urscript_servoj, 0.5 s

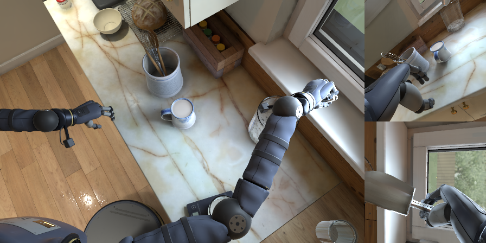R joints 79 60 -61 49 32 -47 -9, 649 -748 347, 3 -76 -65, 98 -10 16, 0, tips 16 41 123, 25 52 125, 7 48 123, -11 43 56, -22 42 51. L joints 73 36 -87 116 -138 52 -131, 500 -8 184, 11 -15 -98, -73 66 -18, 42, tips 15 -18 124, 24 -75 125, 6 -75 125, -10 -41 66, -21 -39 60. Torso joints 855. Camera 218 -422 1102, 35 12 -93, 21 -98 -5
servoj([1.3727, 1.0559, -1.0720, 0.8500, 0.5528, -0.8261, -0.1574]) # right
rq_move(255) # right
set_thumb([0.016, 0.041, 0.123]) # right
set_index([0.025, 0.052, 0.125]) # right
set_middle([0.007, 0.048, 0.123]) # right
set_ring([-0.011, 0.043, 0.056]) # right
set_little([-0.022, 0.042, 0.051]) # right
servoj([1.2736, 0.6290, -1.5236, 2.0182, -2.4041, 0.9045, -2.2847]) # left
rq_move(142) # left
set_thumb([0.015, -0.018, 0.124]) # left
set_index([0.024, -0.075, 0.125]) # left
set_middle([0.006, -0.075, 0.125]) # left
set_ring([-0.010, -0.041, 0.066]) # left
set_little([-0.021, -0.039, 0.060]) # left
set_torso([0.855])

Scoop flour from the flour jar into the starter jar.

servoj([1.2144, 1.0434, -1.1984, 1.0157, 0.2031, -0.8419, 0.1849]) # right
set_thumb([0.016, 0.064, 0.112]) # right
set_index([0.021, 0.041, 0.121]) # right
set_middle([0.005, 0.040, 0.118]) # right
set_little([-0.021, 0.041, 0.051]) # right
servoj([1.2734, 0.6294, -1.5234, 2.0202, -2.4057, 0.9055, -2.2834]) # left
rq_move(143) # left
set_thumb([0.015, -0.017, 0.124]) # left
set_ring([-0.010, -0.041, 0.065]) # left
